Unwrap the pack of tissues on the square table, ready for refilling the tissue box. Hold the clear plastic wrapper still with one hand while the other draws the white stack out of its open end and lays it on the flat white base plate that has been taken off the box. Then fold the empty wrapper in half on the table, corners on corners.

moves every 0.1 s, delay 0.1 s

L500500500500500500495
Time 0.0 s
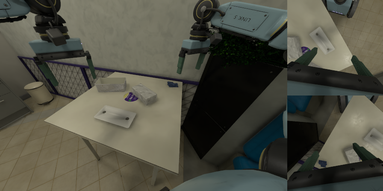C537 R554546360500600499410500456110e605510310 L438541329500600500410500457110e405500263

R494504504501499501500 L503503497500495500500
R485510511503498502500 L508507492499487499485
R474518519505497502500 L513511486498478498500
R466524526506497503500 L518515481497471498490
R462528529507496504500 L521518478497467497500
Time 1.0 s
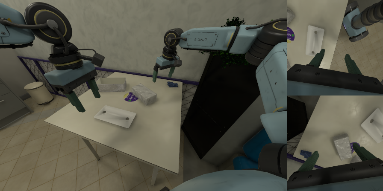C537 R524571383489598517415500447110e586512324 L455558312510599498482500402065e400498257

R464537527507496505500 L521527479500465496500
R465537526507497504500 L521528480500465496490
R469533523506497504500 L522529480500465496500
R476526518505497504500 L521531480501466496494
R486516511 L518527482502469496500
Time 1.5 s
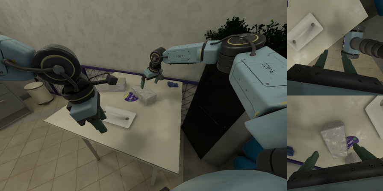C537 R508589395481595526419500441110e572520331 L467573301515598508544500410039e401494255

R494507505 L515522485501475497500e516486501
L509514491500484498500
R501500500501500500500
hold
L499500500500500500500
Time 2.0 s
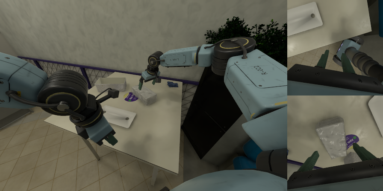C537 R506590396480594528419500441110e571521332 L471580297516598513565500424039e406490256

L500500500
R500500500
R497506504
R494516510500499500500
R492526513
R490533514500499500500
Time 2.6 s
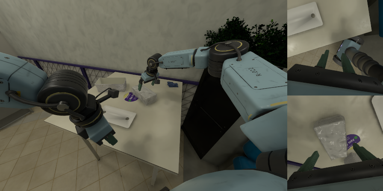C537 R504597400480594527420500440110e566526333 L471580297516598513565500424039e406490256

R490536513
R491536511
R493531509
R495524507500500500497
R497515505500500501496
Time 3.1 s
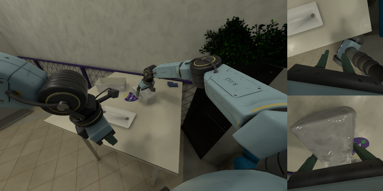C537 R500614405480594527420500440107e555538335 L471580297516598513565500424039e406490256

hold
R500501500500500500497
hold
R500500500500500500497
hold
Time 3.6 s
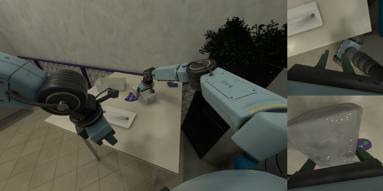C537 R500615406479594527420500440100e554539335 L471580297516598513565500424039e406490256

R500500500500500500497
R500500500
R500500500500500500497
hold
R500500500500500500497
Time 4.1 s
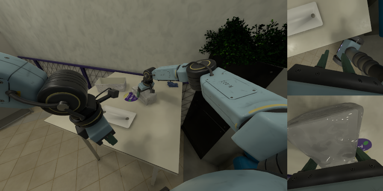C537 R500615406479594527420500440094e554539335 L471580297516598513565500424039e406490256

hold
R500500500500500500497
hold
R500500500500500500497
hold
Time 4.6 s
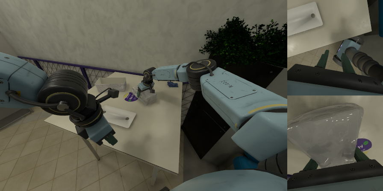C537 R500615406479594527420500440086e554539335 L471580297516598513565500424039e406490256

R500500500500500500497
hold
hold
hold
R501496498500501500500
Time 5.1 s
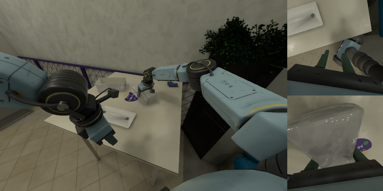C537 R500615406479594527420500440083e554539335 L471580297516598513565500424039e406490256

R502489494500503500500e506485500 Le500500500
R503482488500506500500e513477499
R503479481500510500500
R506484473500516500497e521478497
R508491467500521500496e521483496
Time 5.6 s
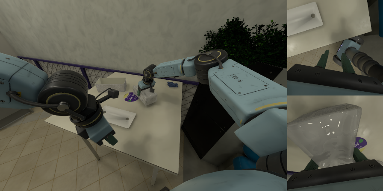C537 R501608398484594530412500453081e562529334 L471580297516598513565500424039e406490256

R509495463500524500500e518486496
R509496462500526500500e514492497
R508498461500526500500e512495497
R508499460499526501500
R509499461499525501500
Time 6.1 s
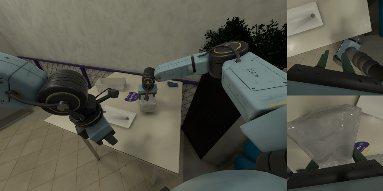C537 R506606377499594535400500497080e570524332 L471580297516598513565500424039e406490256

R509500461499525500500
R509501461500525500500
R508502461500525500500
R509503460499526500500
R509503460499526500500
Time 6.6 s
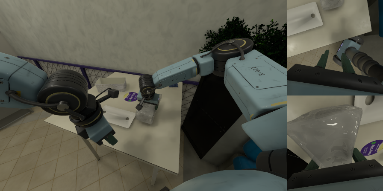C537 R510606356514594532409500542080e570523332 L471580297516598513565500424039e406490256

R508504461499525500500e493499501
R507505462500525500500
R506509467500521500500
R505515474500514500500
R504517482499508500500
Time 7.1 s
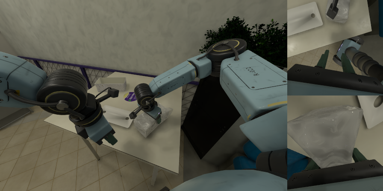C537 R514610338525594524432500573080e566524333 L471579297516598513565500424039e406490256

R502516489499504500500
R501511495500502501500
hold
R501502499
hold
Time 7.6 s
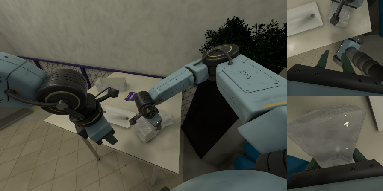C537 R515615335526594523435499576080e565527334 L471579297516598513565500424039e406490256

hold
R500501500500500500530
hold
hold
hold
R500498500
